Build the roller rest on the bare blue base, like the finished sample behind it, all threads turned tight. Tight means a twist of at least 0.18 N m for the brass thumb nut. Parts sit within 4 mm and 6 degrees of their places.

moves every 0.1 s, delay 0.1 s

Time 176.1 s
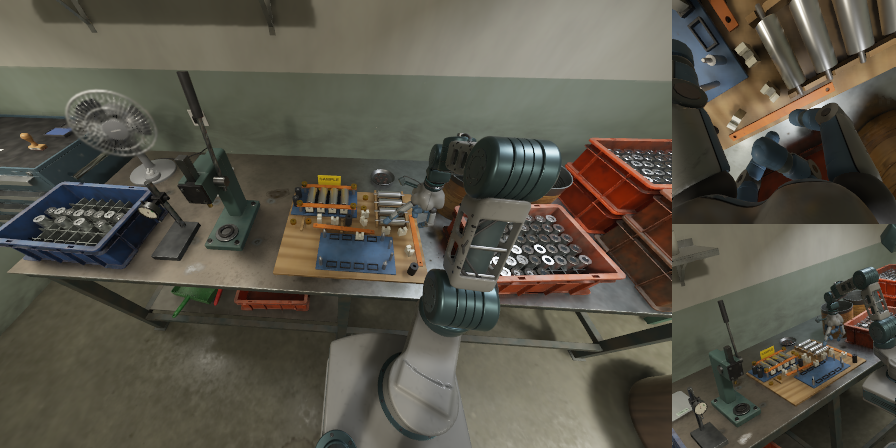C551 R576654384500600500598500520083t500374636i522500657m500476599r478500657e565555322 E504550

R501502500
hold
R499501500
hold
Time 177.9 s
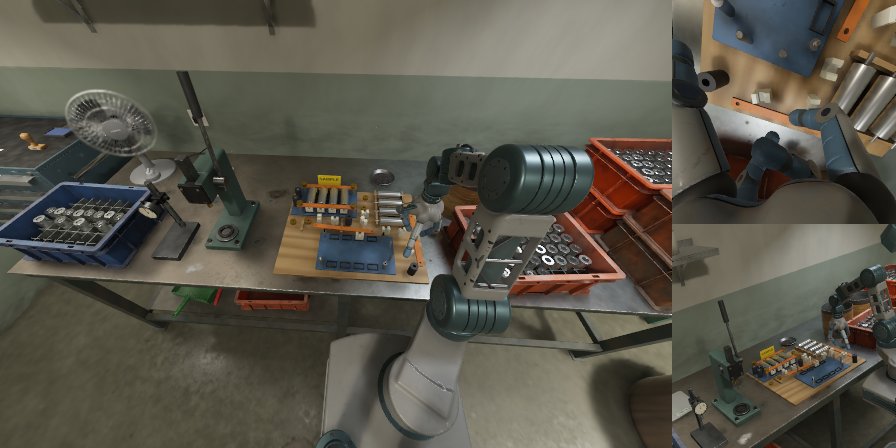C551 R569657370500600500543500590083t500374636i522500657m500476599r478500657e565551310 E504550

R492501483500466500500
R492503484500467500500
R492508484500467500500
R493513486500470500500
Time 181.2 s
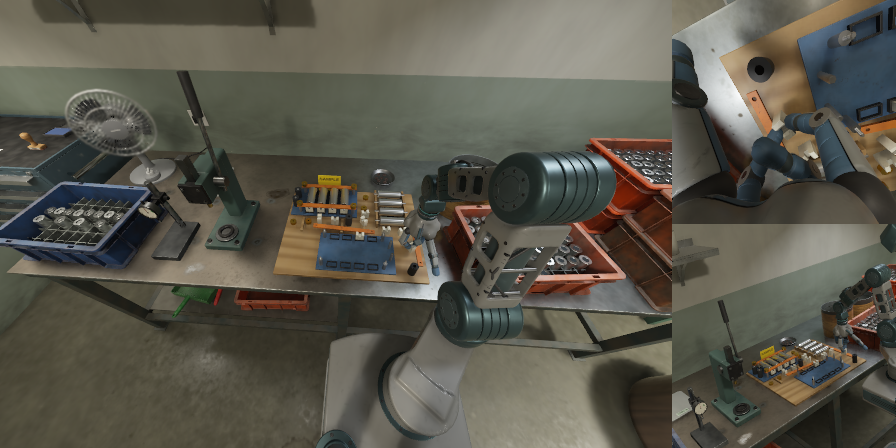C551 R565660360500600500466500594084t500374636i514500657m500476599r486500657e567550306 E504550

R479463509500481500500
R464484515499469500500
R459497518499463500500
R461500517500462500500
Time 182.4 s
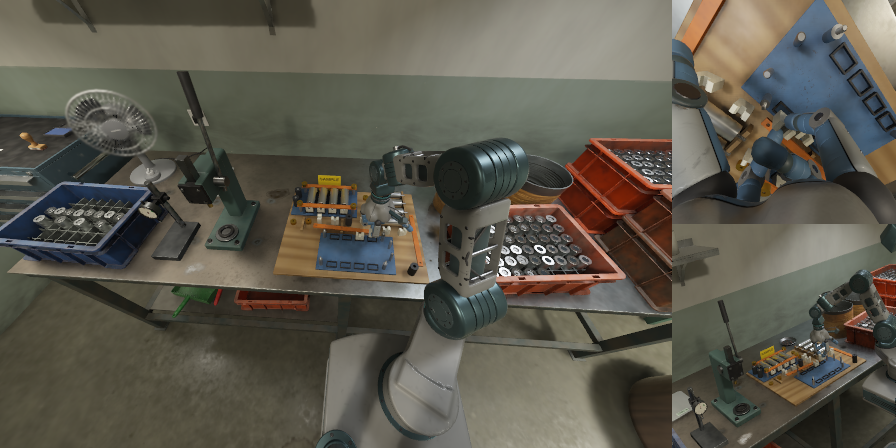C551 R532663374501600499400501508084t500374636i514500657m500476599r486500657e552555320 E504550

R500503500
hold
hold
hold
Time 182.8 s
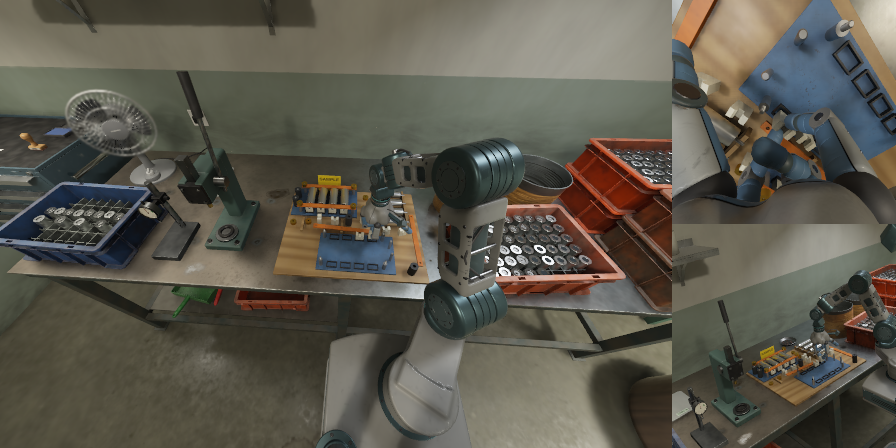C551 R532663374500600500400500508084t500374636i514500657m500476599r486500657e552555320 E504550

hold
R501501499501500501500
R501502499
R501502499
R500504500
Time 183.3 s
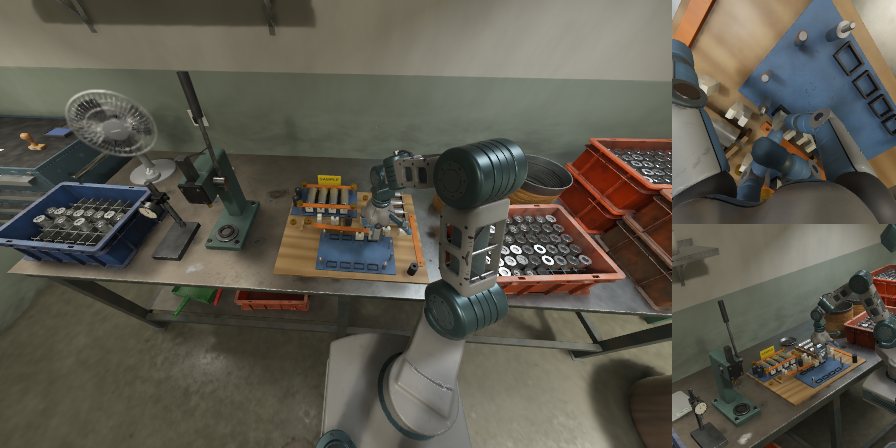C551 R533664374499600501400499508084t500374636i514500657m500476599r486500657e553555320 E504550

R500505500
R500506500
R500505500
R500503500
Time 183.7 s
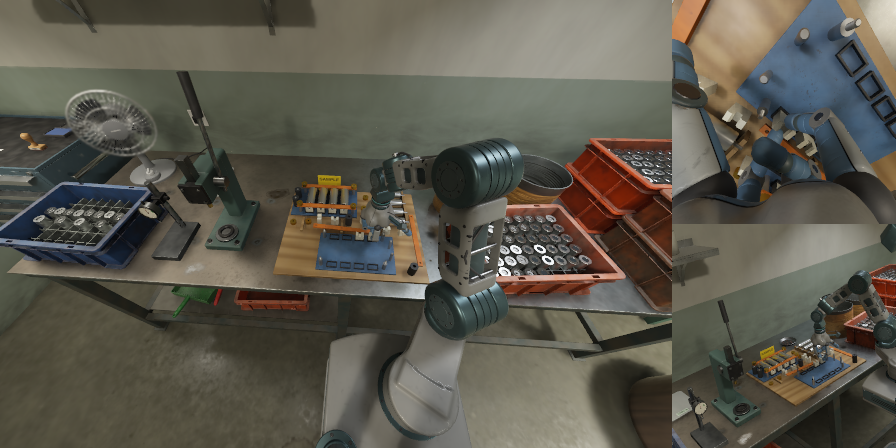C551 R533666374499600500400499508084t500374636i514500657m500476599r486500657e552556321 E504550

hold
hold
Ri505500499r495500499
Ri508500500r492500500
hold
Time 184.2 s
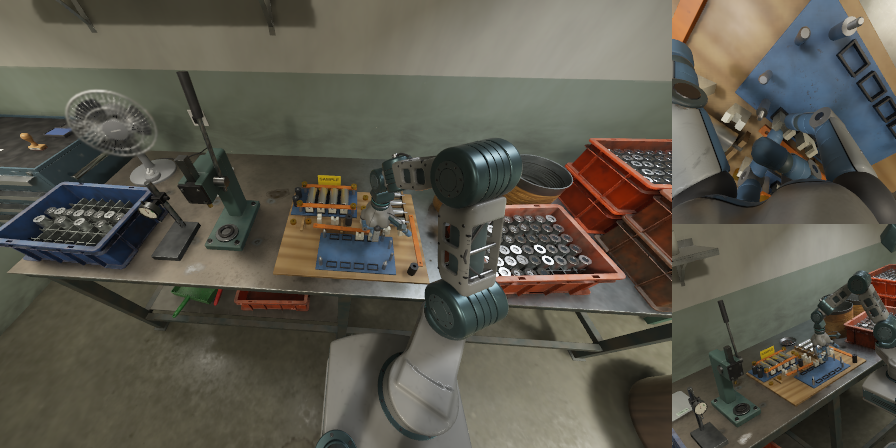C551 R533667374499600501400499508084t500374636i517500656m500476599r483500656e552556321 E504550

Ri508500499r492500499
Ri504500500r496500500
Ri502500501r499500501
Ri499500501
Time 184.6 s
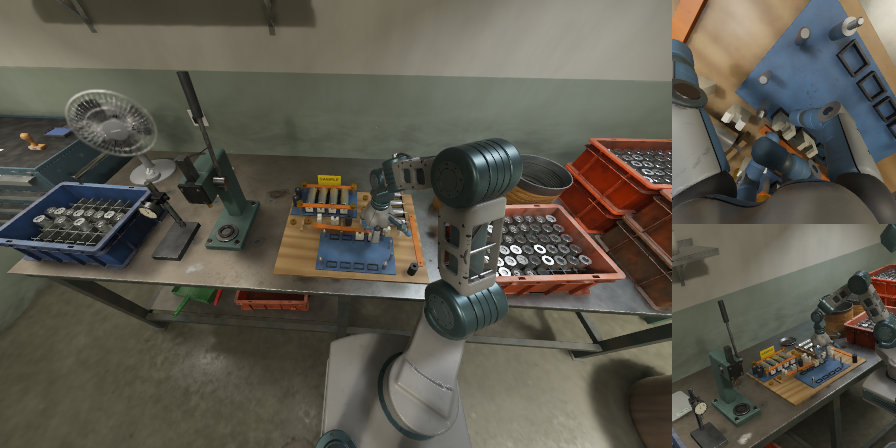C551 R533667374499600501400499508084t500374636i523500657m500476599r477500656e552556321 E504550

hold
hold
hold
R499489502499506500500
R498478506499513500500
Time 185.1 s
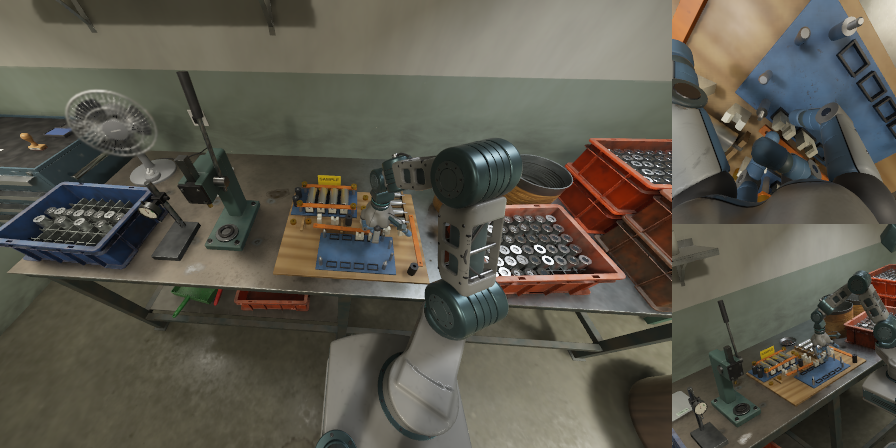C551 R533665374499600500401499512084t500374636i522500657m500476599r478500658e552555320 E504550

R495479514498521499500
R492487520497527498500
R490494524497530498500
R490498524498531497500
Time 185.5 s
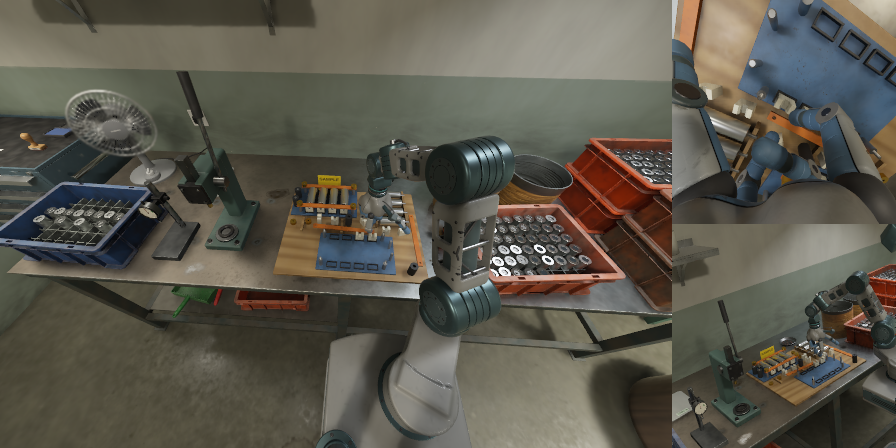C551 R530659380501600497409502542084t500374636i522500657m500476599r478500658e550556322 E504550

R490500524498531497500
R490501525498530497500
R491505524499528497500
R492510521500525497500
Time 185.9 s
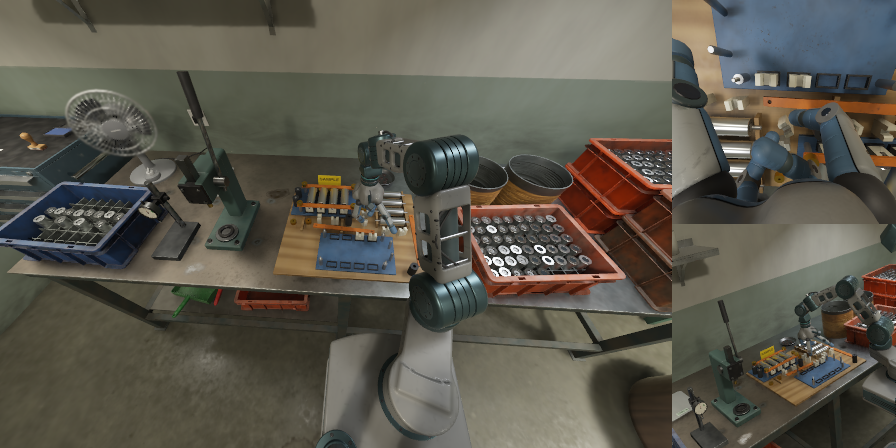C551 R526659392503600493441508580084t500374636i522500657m500476599r478500658e542562335 E504550

R494509512500515498500
R498506504
hold
R500501500
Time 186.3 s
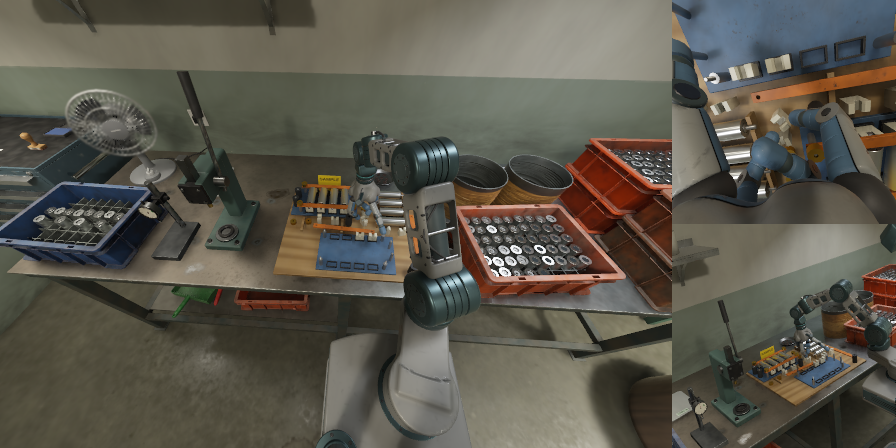C551 R524662395504600492452509587084t500374636i522500657m500476599r478500658e539565339 E504550

hold
hold
hold
R504508501
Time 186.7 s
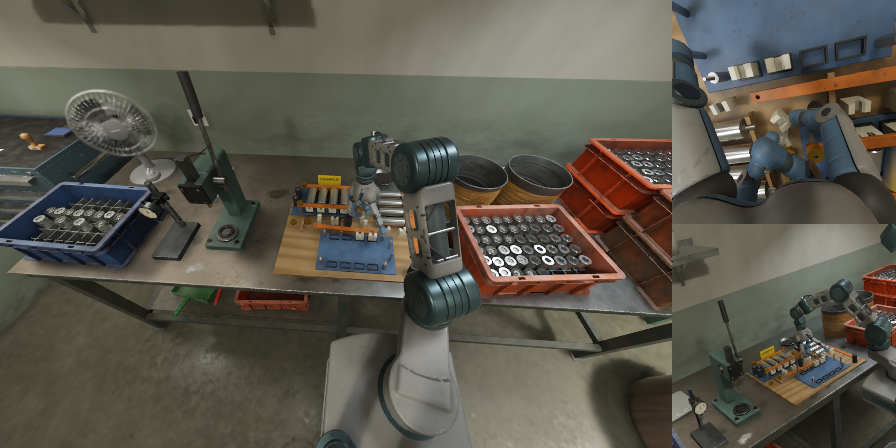C551 R524662395504600492452509587084t500374636i522500657m500476599r478500658e539565338 E504550

R507516503
R506517502
R502513501
R500508499
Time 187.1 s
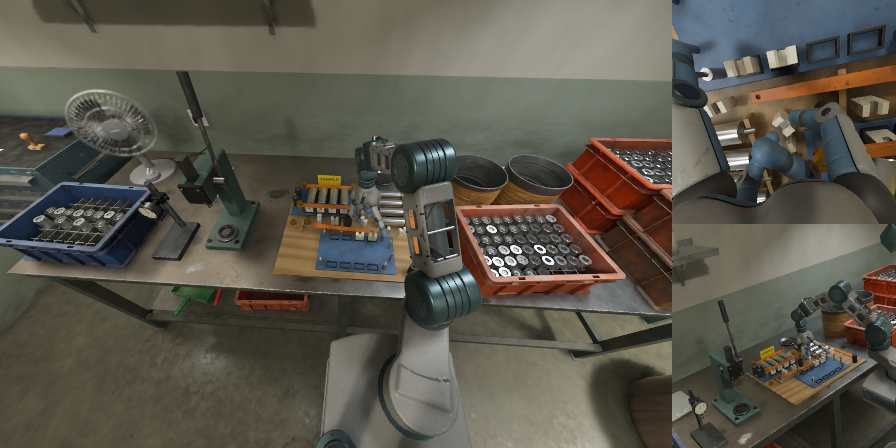C551 R526668396504600492452509587084t500374636i522500657m500476599r478500658e540567341 E504550

R500503500
hold
hold
Ri492500500r508500500
Ri488500498r512500497
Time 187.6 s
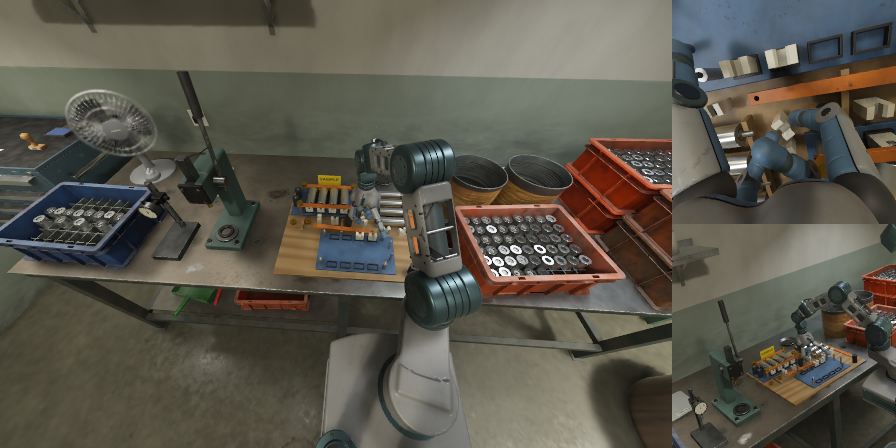C551 R526669396504600492452509587084t500374636i521500657m500476599r479500658e540567341 E504550

Ri488500497r513500496
Ri486500495r514500494
Ri485500493r515500493
Ri485500492
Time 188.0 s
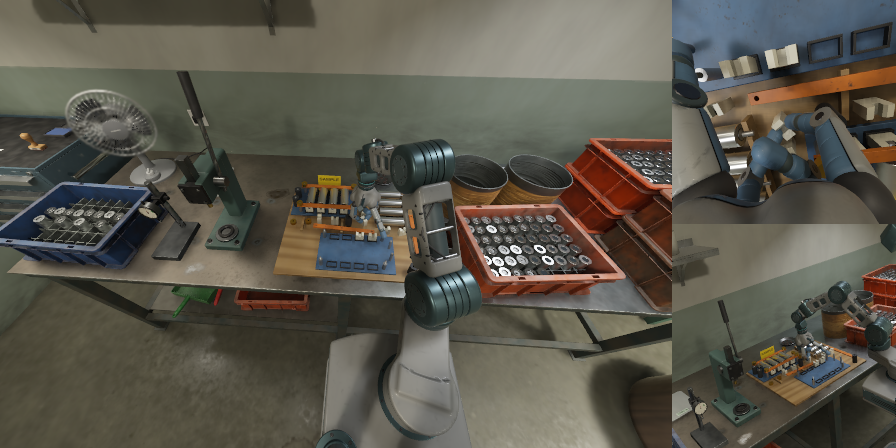C551 R526669396504600492452509587084t500374636i514500657m500476599r486500657e540567341 E504550

Ri485500492
hold
Rr515500492
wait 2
R500488500
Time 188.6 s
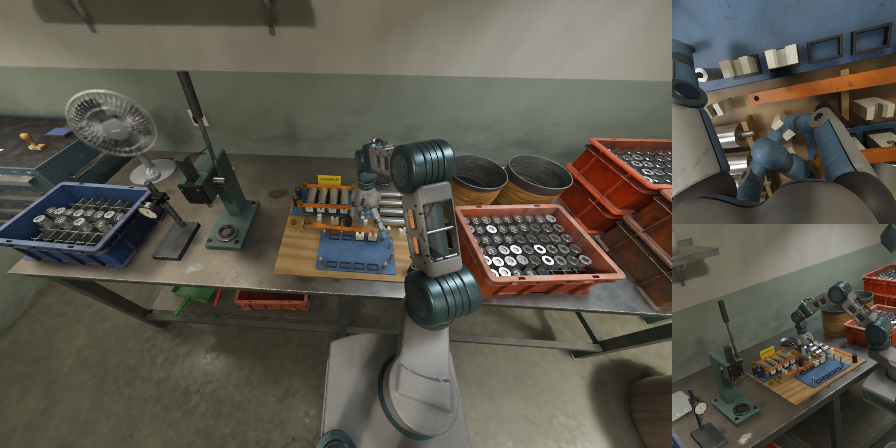C551 R526669396504600492452509587084t500374636i514500657m500476599r486500657e540567341 E504550

R499475499500499500500
R494470493501492500500e504488484
R488474486501483501500
R484484480500474501500
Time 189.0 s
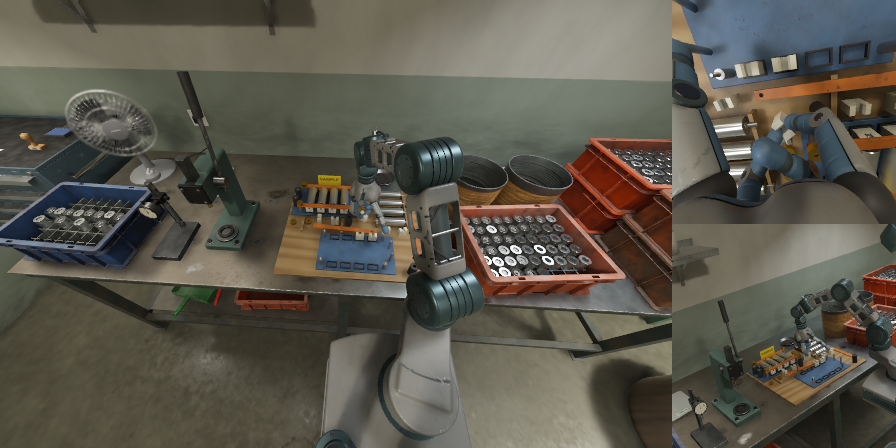C551 R524660394505600493445508583084t500374636i514500657m500476599r486500657e541564337 E504550

R481495478500469500500
R480500478500467500500
R482500478500467499500
R481500477500467499500
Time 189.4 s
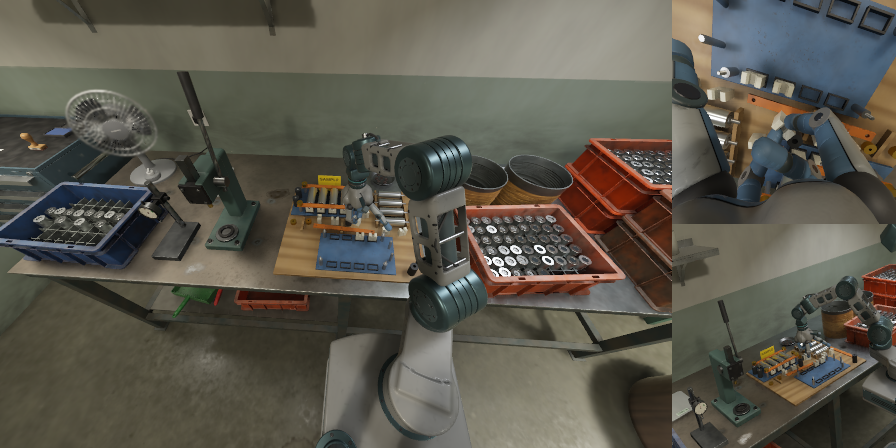C551 R516657384507600497411508545084t500374636i514500657m500476599r486500657e538559328 E504550

R479502477499468499500
R484510482499476499500
R490518489499485500500
R496516495500493500500
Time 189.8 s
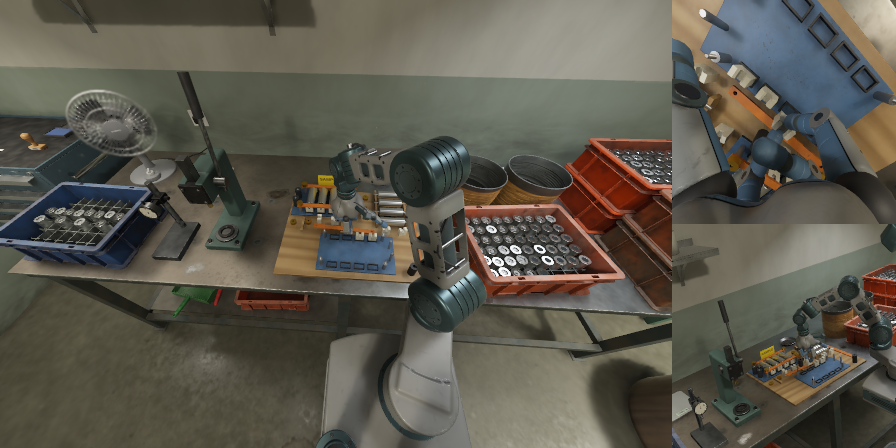C551 R509661376509600499401509510084t500374636i514500657m500476599r486500657e535558325 E504550

R499508499
hold
R500501500
hold
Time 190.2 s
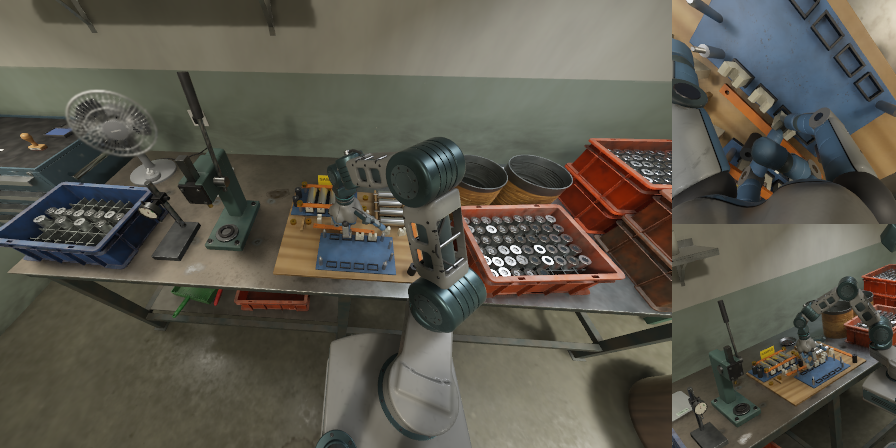C551 R509663376509600500401509508084t500374636i514500657m500476599r486500657e535559325 E504550

hold
hold
R500501499499500501500
R500502499
R501503499
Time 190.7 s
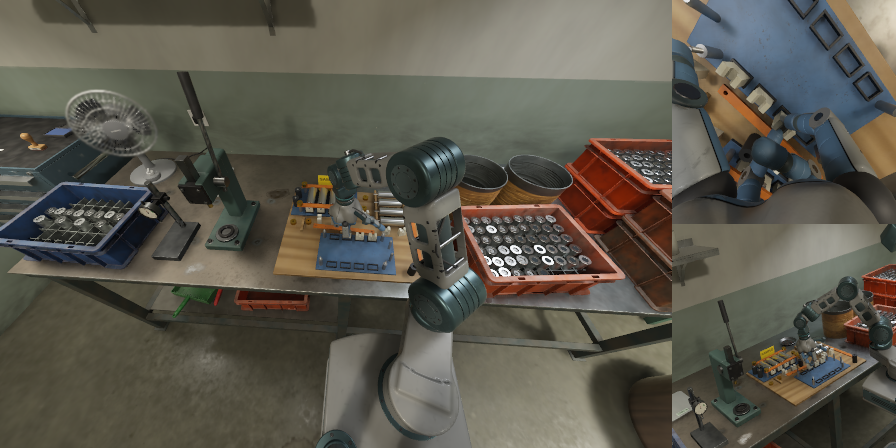C551 R509664376508600499401508508084t500374636i514500657m500476599r486500657e535559326 E504550

R500503500
R500505500
R500506500
R500505500
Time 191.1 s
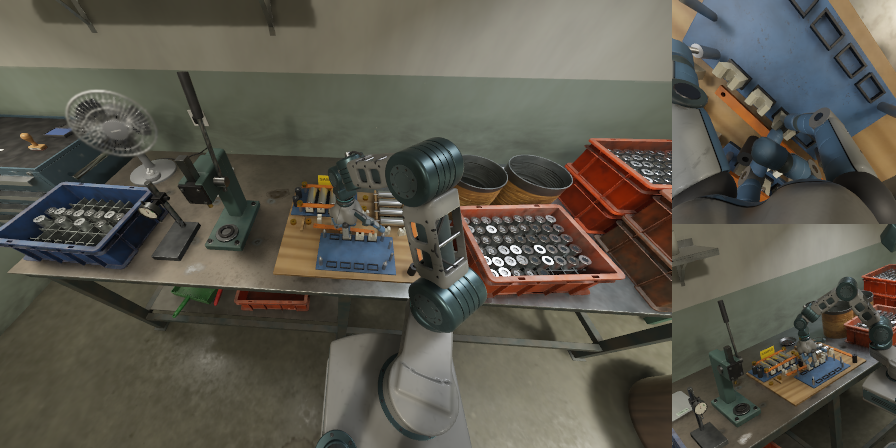C551 R509666376508600499401508508084t500374636i514500657m500476599r486500657e535559326 E504550

hold
hold
R500500500
hold
hold
Ri508500500r492500500
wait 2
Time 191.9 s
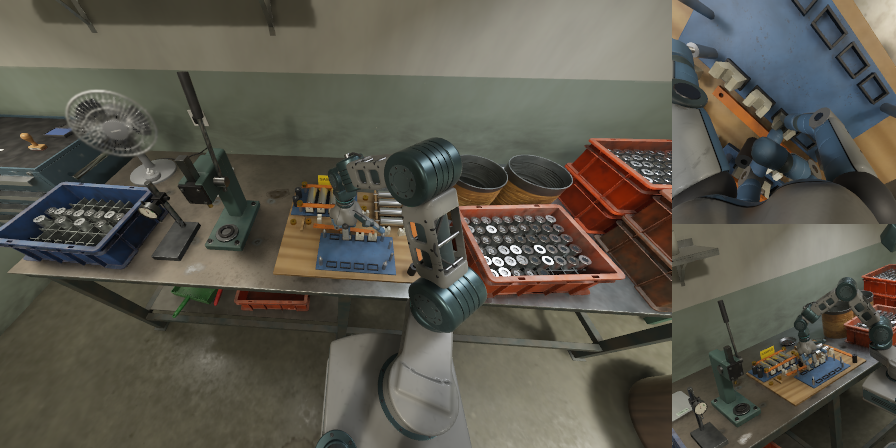C551 R509667376508600499401508508084t500374636i515500657m500476599r484500657e534560327 E504550

Ri509500500r493500500
Ri504500500r498500500
Ri501500501
Rr501500501
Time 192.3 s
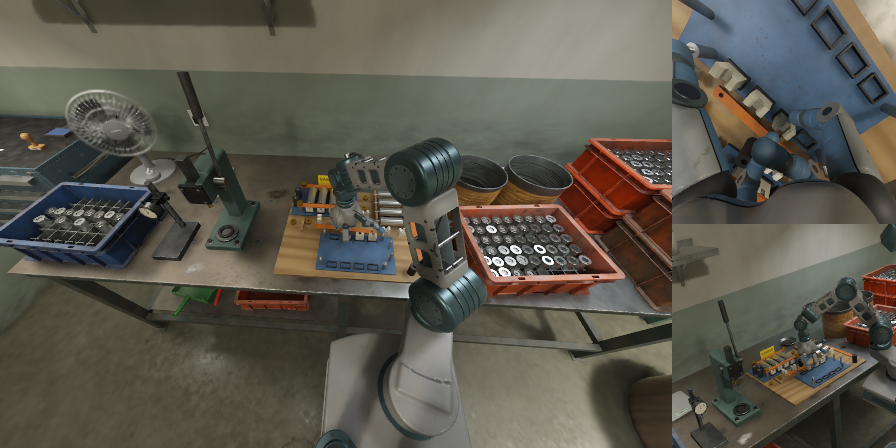C551 R509667376508600499401508508084t500374636i524500657m500476599r477500657e534560327 E504550

hold
Ri499500500
hold
hold
R497488502500506501500
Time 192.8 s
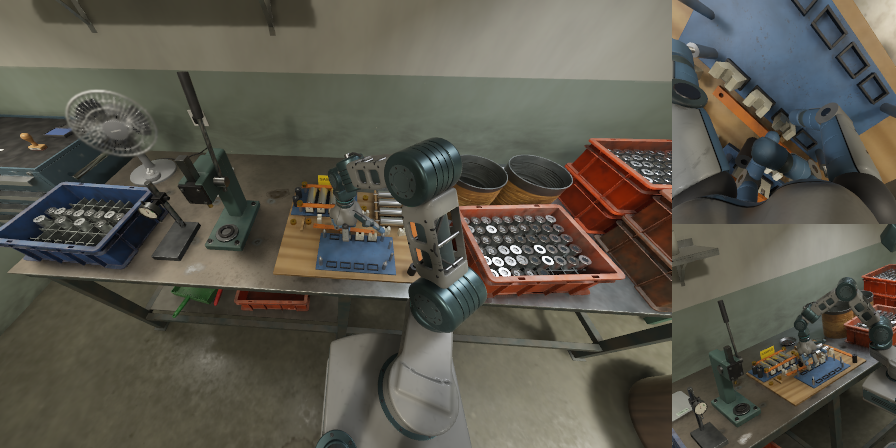C551 R509667376508600499401508508084t500374636i523500658m500476599r478500658e534560327 E504550

R493478505501513501500
R486479511502522501500
R480488516502529501500
R477495518502532501500
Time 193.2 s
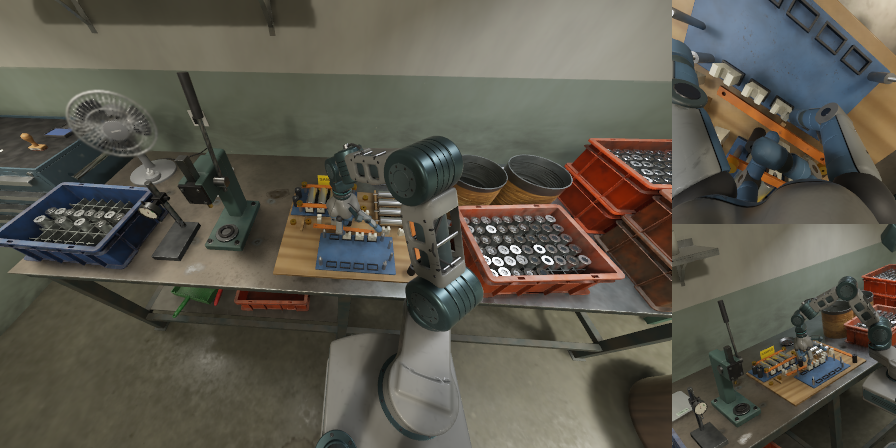C550 R504659379506600499405506532084t500374636i522500658m500476599r478500658e534558326 E504550

R478498517502532501500
R479499517502532502500
R480499517502532502500
R480499516502532502500
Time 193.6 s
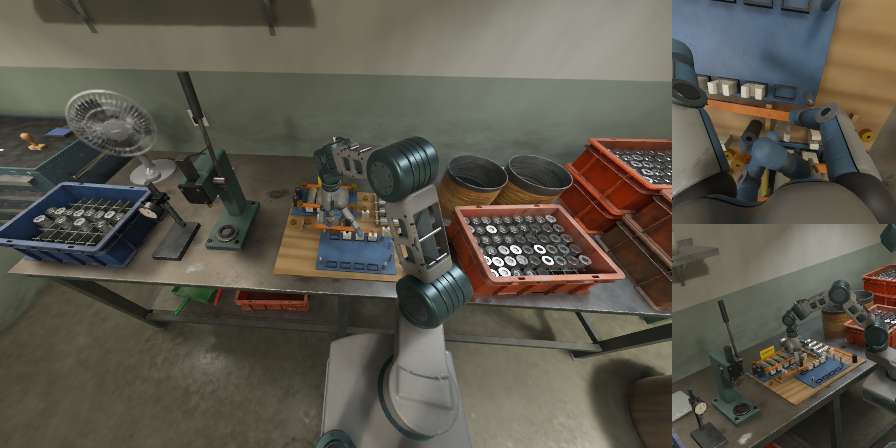C551 R495659386504600499431504572084t500374636i522500658m500476599r478500658e527561331 E504550

R480499515501532502500
R478499517501533502500
R478501518501532501500
R478506517501529501500
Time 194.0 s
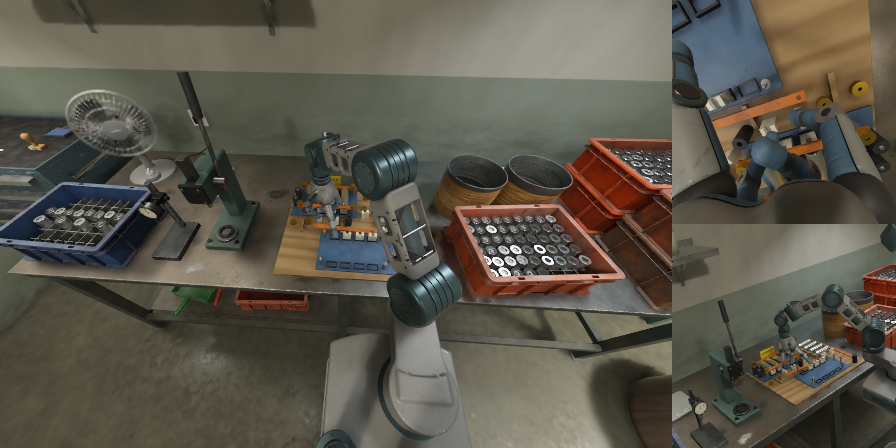C551 R486658394501600499472501596084t500374636i522500658m500476599r478500658e520565336 E504550

R481511515501525502500
R489510509501515501500
R496506503
R500502500501501501500
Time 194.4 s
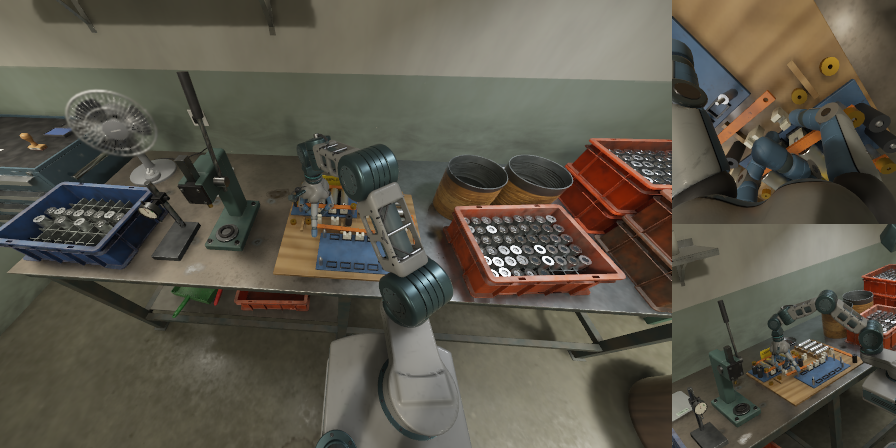C551 R479662399500600499502501600084t500374636i522500658m500476599r478500658e514571341 E504550

hold
R501500500500500500500
R500500500
hold
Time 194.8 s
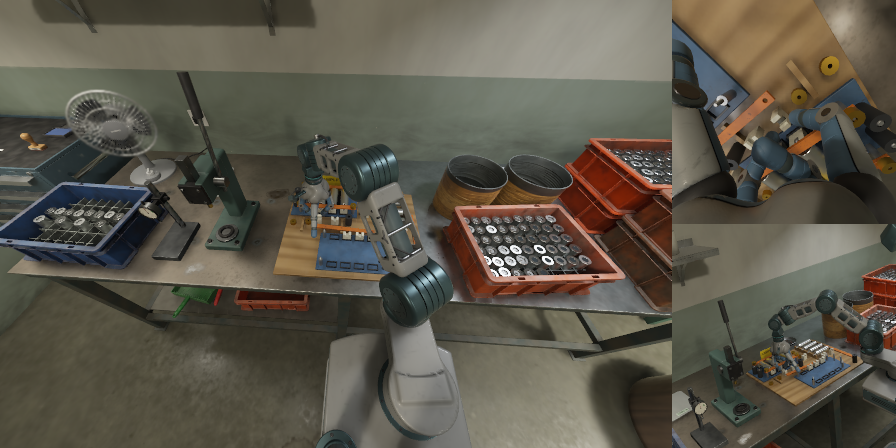C551 R479662399500600500502500600084t500374636i522500658m500476599r478500658e514571341 E504550

hold
hold
R504508500
R507516500
R506517500
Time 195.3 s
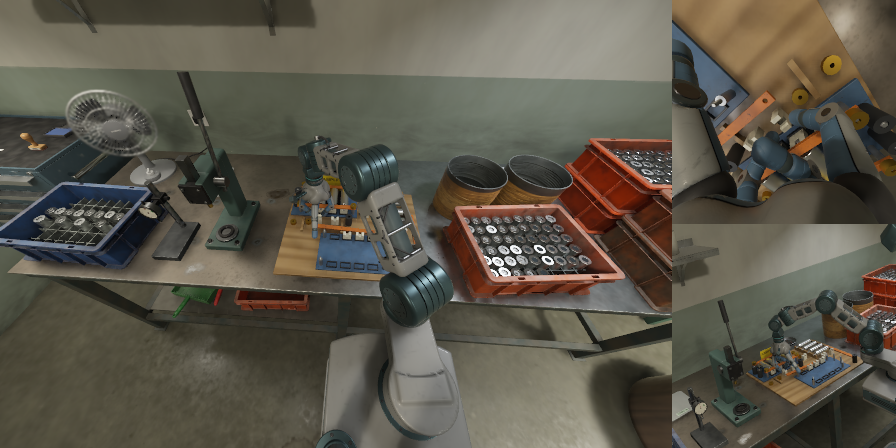C551 R481666399500600500502500600084t500374636i522500658m500476599r478500658e514572342 E504550

R502513500
R499507500
R500503500
hold
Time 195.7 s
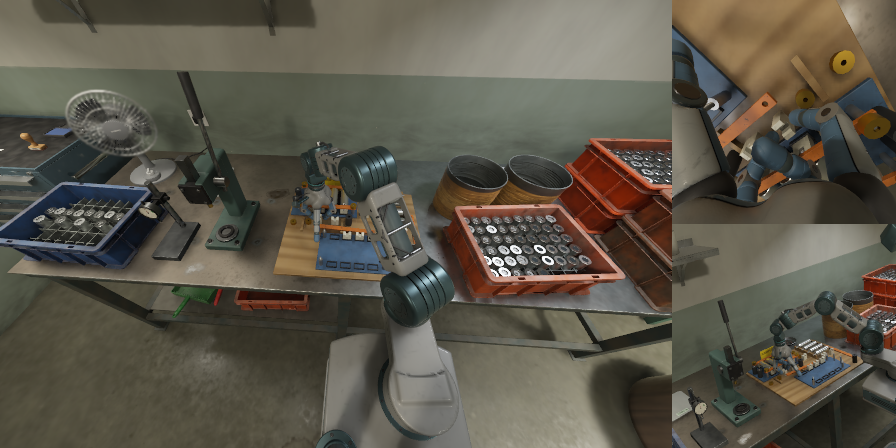C551 R481669399500600500502500600084t500374636i522500658m500476599r478500658e514573343 E504550

hold
Ri492500500r508500500
Ri488500497r513500497
Ri487500496r513500496
Ri486500494r515500494
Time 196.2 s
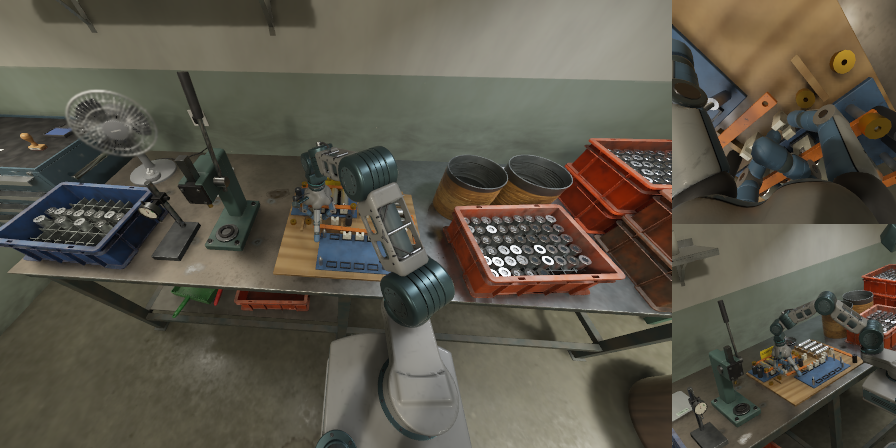C551 R481669399500600500502500600084t500374636i517500657m500476599r483500658e514573343 E504550

Ri485500493r516500492
Rr516500491
hold
hold
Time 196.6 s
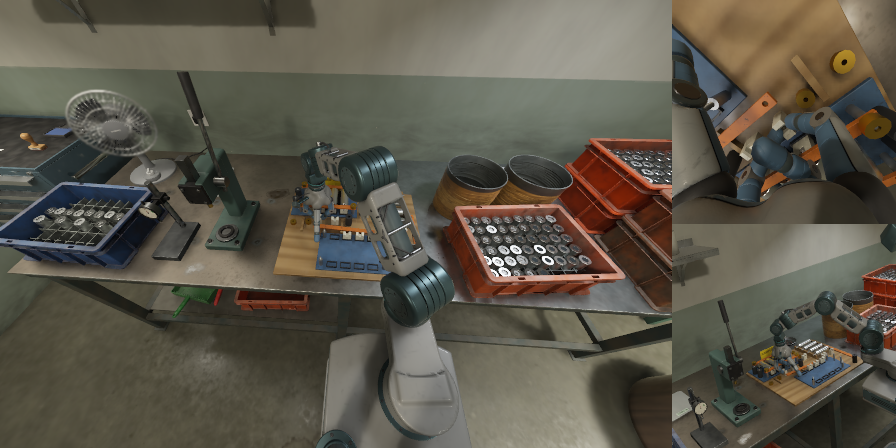C551 R481669399500600500502500600084t500374636i514500657m500476599r487500657e514573343 E504550

Ri485500492
hold
hold
R500488499500496500500
R501477498500489500500
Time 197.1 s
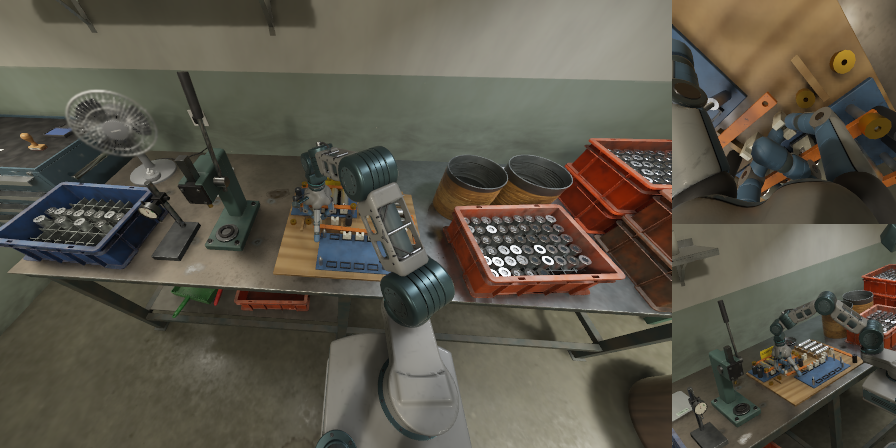C551 R481669399500600500502500600084t500374636i515500657m500476599r487500657e514573343 E504550

R505473493500480500500e512489489
R509477488500472500500
R513484484500467500500
R513491482500466500500
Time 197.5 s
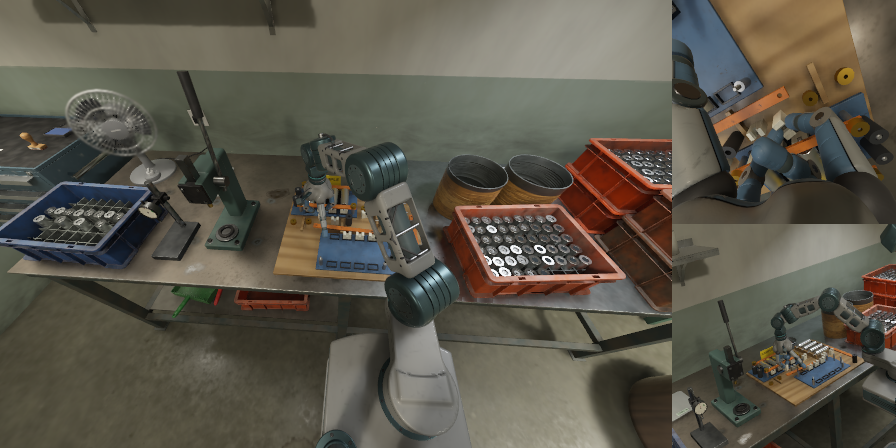C551 R484658395500600500469500595084t500374636i515500657m500476599r487500657e520566337 E504550

R513497482500467500500
R513499483499467500500
R513499482499467499500
R513500482500467499500
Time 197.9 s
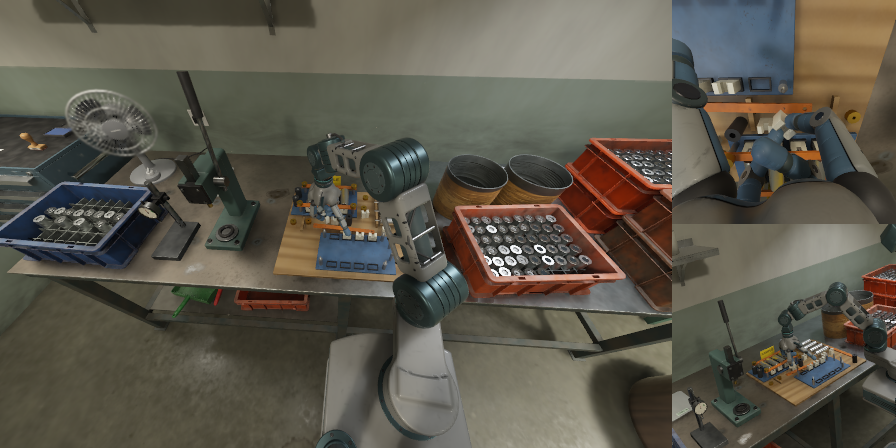C551 R489657389499600500432499573084t500374636i515500657m500476599r487500657e525563333 E504550

R513501481500467500500
R514504480499467500500
R512511483500470500500
R509517487500475500500
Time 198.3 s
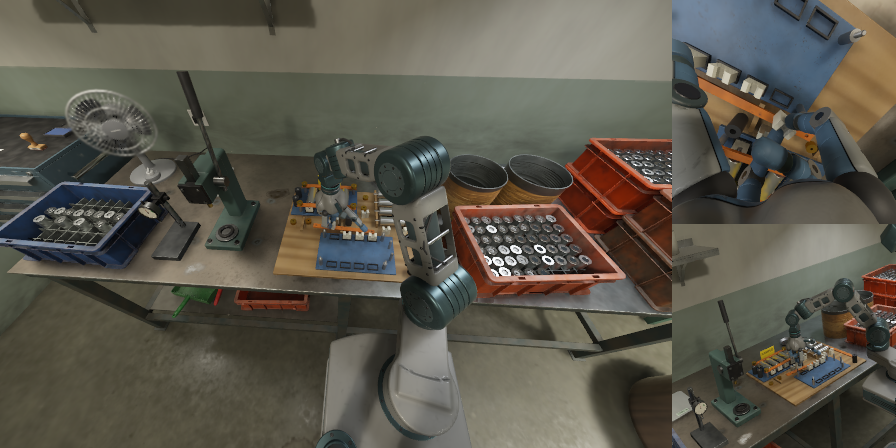C551 R494658380500600500405500532084t500374636i515500657m500476599r487500657e530559327 E504550

R505513493499485499500
R502507498
hold
R500501500
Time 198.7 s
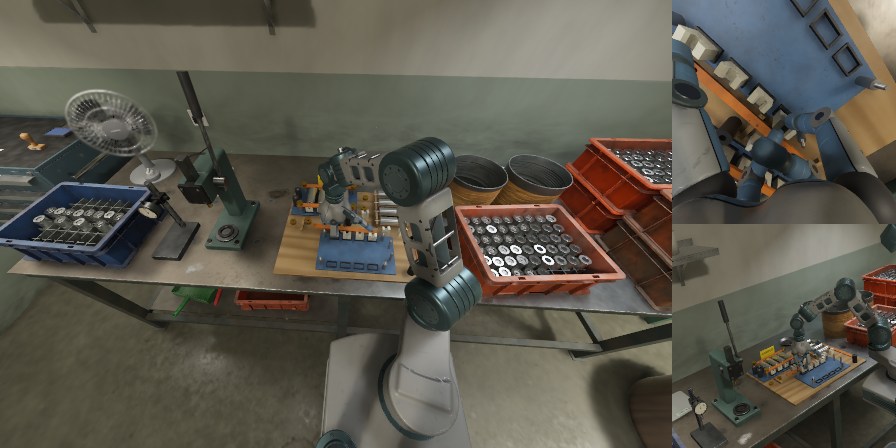C551 R497663377500600499400500508084t500374636i515500657m500476599r487500657e532559327 E504550

hold
hold
hold
R500501501499500501500
R500502501498500502500
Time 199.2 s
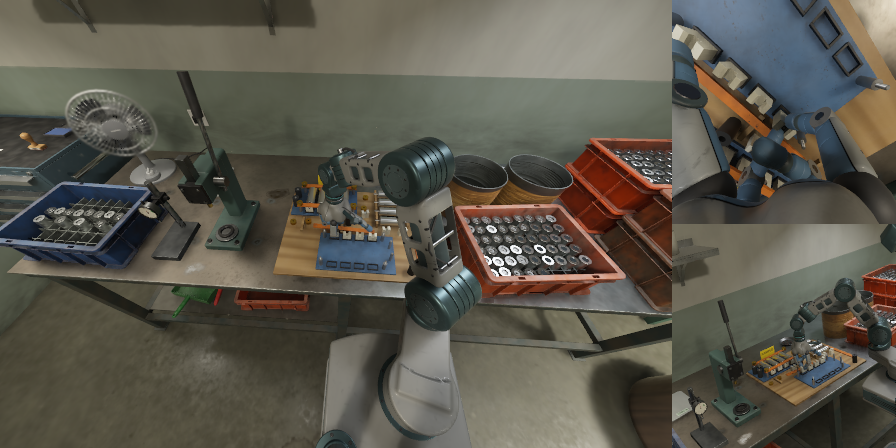C551 R497663377500600499400500508084t500374636i515500657m500476599r487500657e532560327 E504550

R500503501
R500503500
R500505500
R500506500
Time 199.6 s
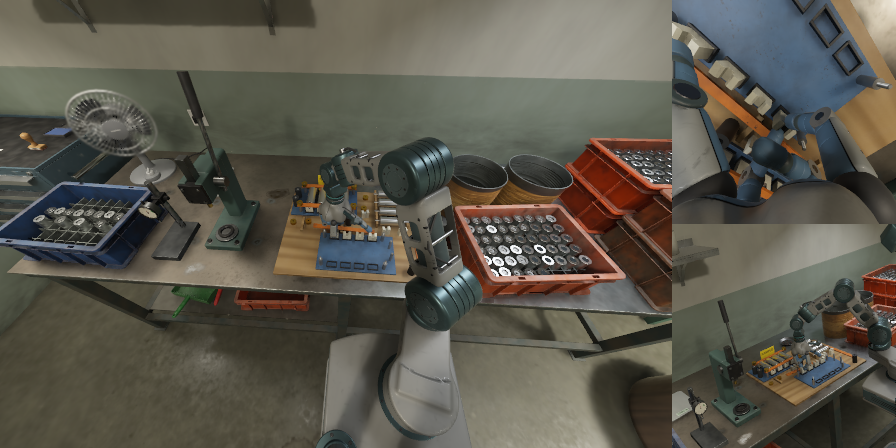C551 R497665377499600498400499508084t500374636i515500657m500476599r487500657e532561329 E504550

R500505500
hold
R500501500
hold
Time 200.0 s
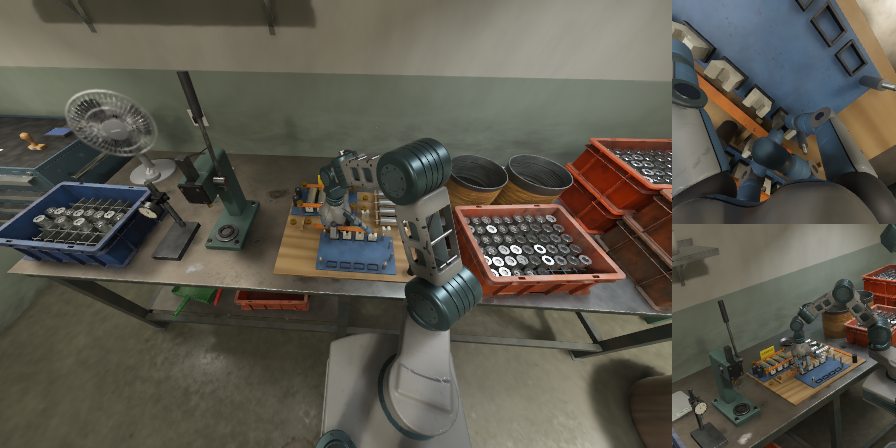C551 R497667377499600498400499508084t500374636i515500657m500476599r487500657e531561329 E504550

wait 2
Ri508500500r492500500
hold
Rr492500500
Ri508500499r492500499
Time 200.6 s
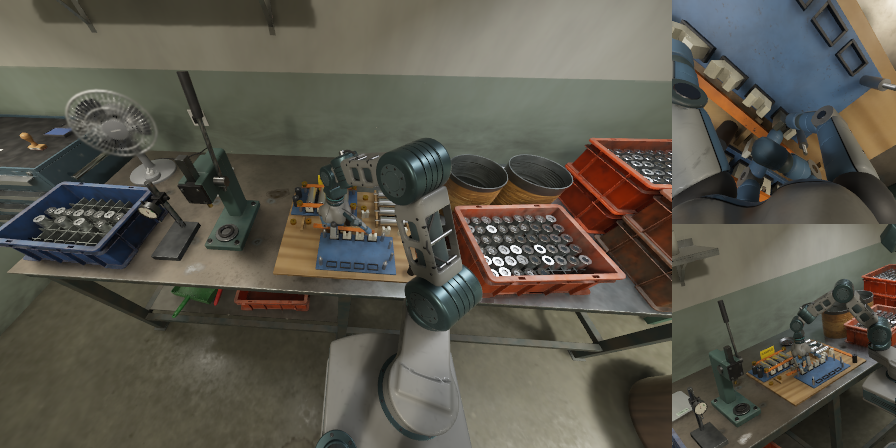C551 R497667377499600498400499508084t500374636i518500657m500476599r483500656e531561329 E504550

Ri508500500r490500500
Rr492500501
Ri504500501r495500502
hold
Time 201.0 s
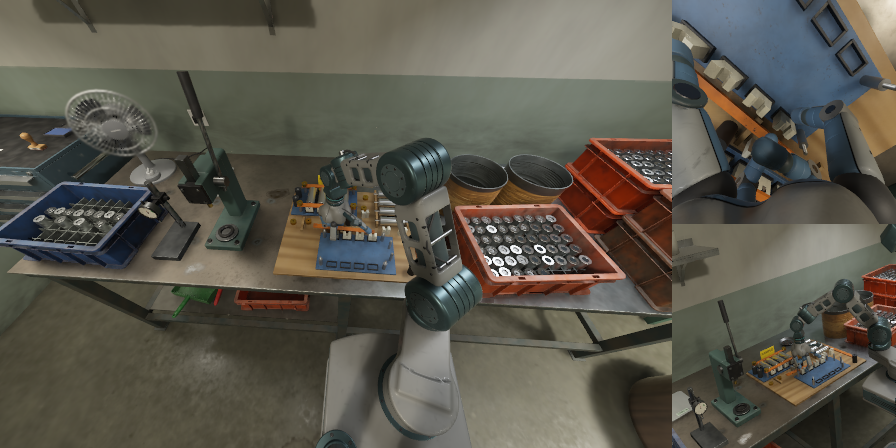C551 R497666377499600498400499508084t500374636i528500657m500476599r472500656e531561329 E504550

hold
R503488504500508500500
R507477509500517499500
R512479516500526499500
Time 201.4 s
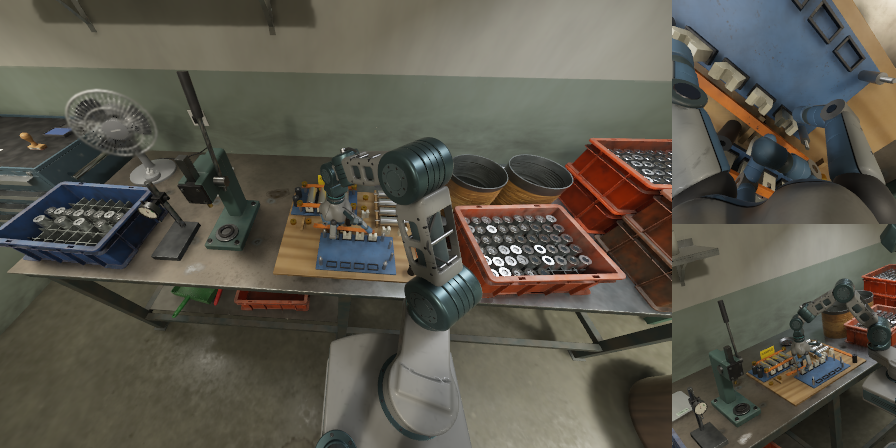C551 R498662379499600498402499520084t500374635i529500657m500476599r471500658e533560328 E504550

R515487522500533499500
R517492525500536499500
R518494524501535499500
R517500524501533499500
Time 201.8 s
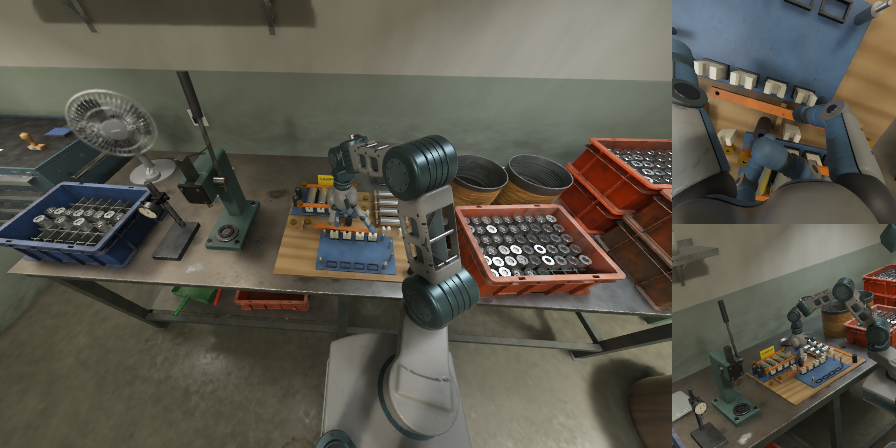C551 R505657389500600499424500565084t500374635i529500657m500476599r471500658e534560331 E504550

R516504522501529499500
R510506514501518499500
R503504505501506500500
hold
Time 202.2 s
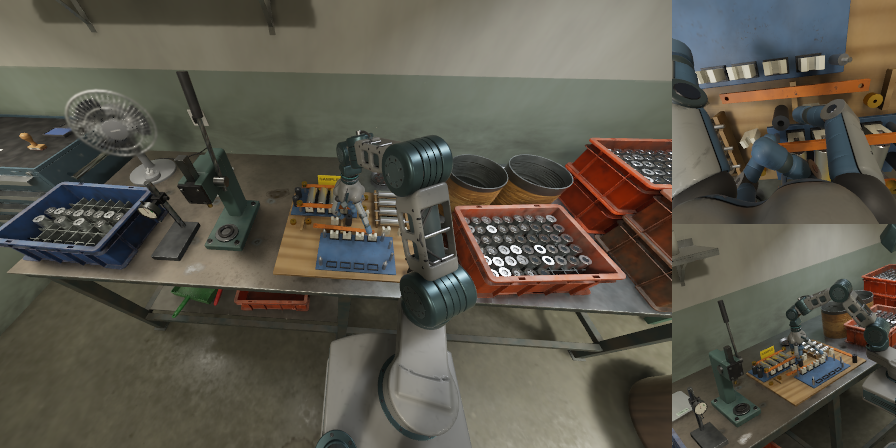C551 R509659395500600500445500584084t500374635i529500657m500476599r471500658e534563335 E504550

R500501500
R500501500
hold
hold
